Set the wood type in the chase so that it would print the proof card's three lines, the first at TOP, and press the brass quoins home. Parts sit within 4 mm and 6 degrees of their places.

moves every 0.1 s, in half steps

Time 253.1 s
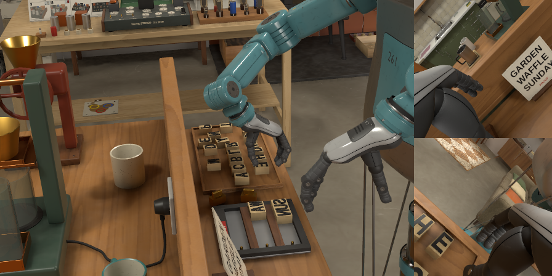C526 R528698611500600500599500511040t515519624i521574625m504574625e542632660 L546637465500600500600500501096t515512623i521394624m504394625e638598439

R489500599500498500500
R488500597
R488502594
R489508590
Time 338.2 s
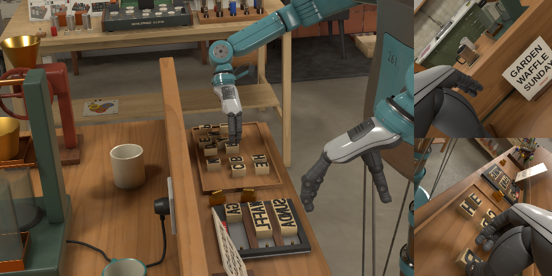C526 R510701654500600500509500400029t515525624i521569626m504568626e567624691 L546637465500600500600500501096t515512623i521394624m504394625e638598439

R500516500
R499530499500498500500
R499528499
R500518500
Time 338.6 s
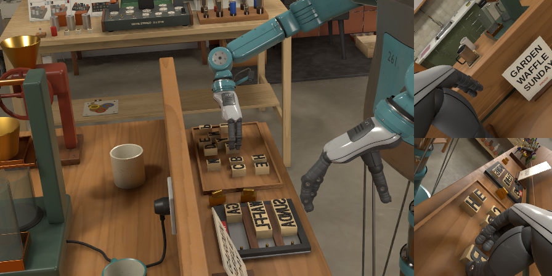C526 R510705653501600500510500400029t515525624i521569626m504568626e566627689 L546637465500600500600500501096t515512623i521394624m504394625e638598439

R500510500
hold
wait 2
Rt500504501i500493500m500494500
hold
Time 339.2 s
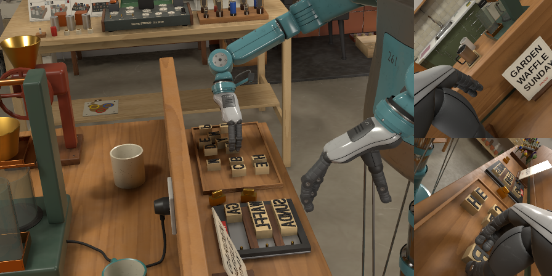C526 R510706653500600500510500400027t515526624i521567626m504567626e566628689 L546637465500600500600500501096t515512623i521394624m504394625e638598439

Rt500505500i500493499m500494499
Rt500501499i500498499
Rt501508498i500495499
Rt501514497i500492498m501497499
